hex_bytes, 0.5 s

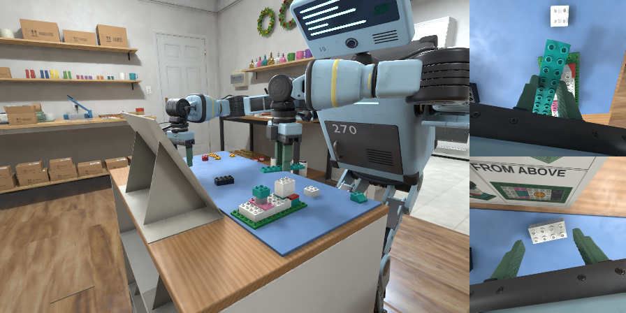R -212 242 897, 0 100 0, -77 0 64, 78. L 131 189 644, 0 100 0, 28 0 -96, 31. Base. Camera 304, -1 24 97, 100 2 0

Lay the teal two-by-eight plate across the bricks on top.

80480080A8008008004B762D9B67FF7EA807414FFF800800800
